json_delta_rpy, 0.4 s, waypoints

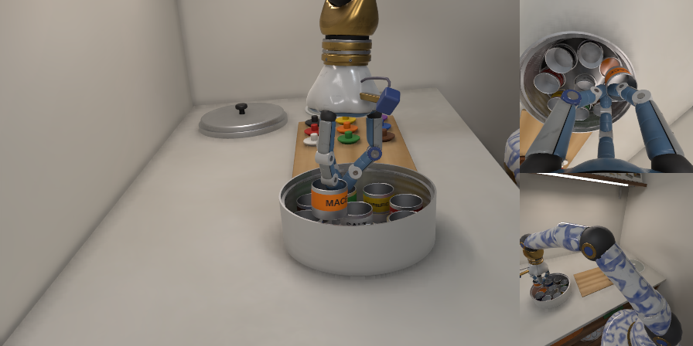R 540 361 105, 10 12 -99, 99 0 10, 0, tips 0 -7 146, 8 6 147, -6 3 145. Base. Camera 547 1025 388, 13 -92 -37, -99 -10 -10

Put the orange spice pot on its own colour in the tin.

{"arm": {"position": {"x": 0.0, "y": 0.0, "z": -52.0}, "thumb": {"thumb_x": 0.0, "thumb_y": 12.0, "thumb_z": -6.5}, "index": {"index_x": -16.4, "index_y": -11.4, "index_z": -10.9}, "middle": {"middle_x": 14.5, "middle_y": -7.4, "middle_z": -9.5}}, "base": {"forward": 0.0, "left": 0.5, "turn_left": 0.0}}
